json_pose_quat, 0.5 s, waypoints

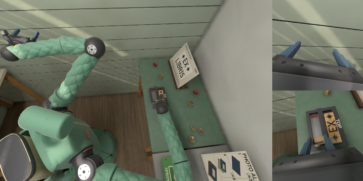R 745 -160 923, 42 50 -76, 83 -56 9, 41. L 240 670 1345, 67 74 -7, 73 -67 -10, 110. Base. Camera 298 -349 1947, 32 33 -89, 76 -65 4
{"right": {"position": [0.745, -0.160, 0.923], "rotation": [0.126, -0.820, -0.454, -0.324], "gripper": 0.041}, "left": {"position": [0.240, 0.670, 1.345], "rotation": [0.308, -0.684, -0.261, -0.608], "gripper": 0.110}, "base": [0.000, 0.000, 0.000]}

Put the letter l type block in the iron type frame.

{"right": {"position": [0.741, -0.162, 0.909], "rotation": [0.127, -0.819, -0.456, -0.324], "gripper": 0.031}, "left": {"position": [0.240, 0.669, 1.345], "rotation": [0.308, -0.683, -0.261, -0.608]}}
